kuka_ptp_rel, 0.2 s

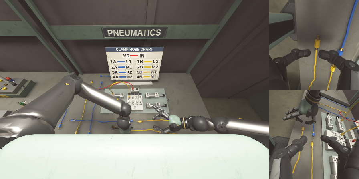R joints 58 85 -120 134 -5 14 92, 251 -132 229, 12 88 -47, 92 9 39, 30, tips 0 -25 145, 23 101 131, 0 22 147, -23 103 129. L joints 65 15 -120 117 -67 -34 11, 229 61 63, -6 1 -100, 100 1 -6, 15, tips 0 18 129, 23 -103 129, 0 -15 131, -23 -103 129. Torso joints 925. Base. Head 0 57. Camera 123 -2 818, 54 0 -84, 0 -100 0

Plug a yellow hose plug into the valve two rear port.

R: PTP_REL {A1 0.01, A2 -0.08, A3 0.01, A4 0.05, A5 0.01, A6 -0.14, A7 0.05}
R: GRIP(30.2)
L: PTP_REL {A1 -2.91, A2 2.22, A3 -1.97, A4 -4.77, A5 5.65, A6 -1.56, A7 -7.55}
L: GRIP(15.2)
